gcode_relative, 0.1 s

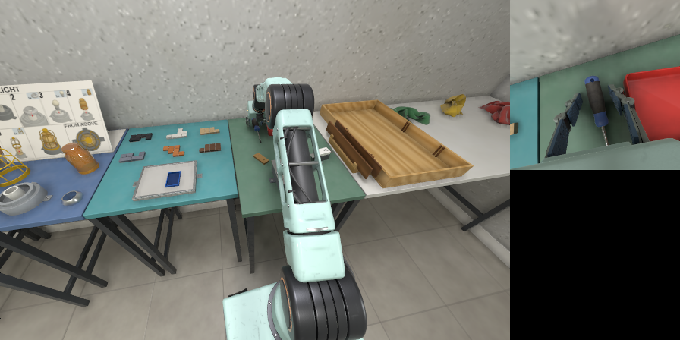R 837 -115 24, 59 -6 -81, -11 -99 0, 62. Base. Camera -3 114 549, 68 -18 -71, -26 -97 0

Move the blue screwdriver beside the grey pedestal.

G91 G1 X0.0 Y0.0 Z0.0 A-0.5 B-0.3 C0.0 S22.3
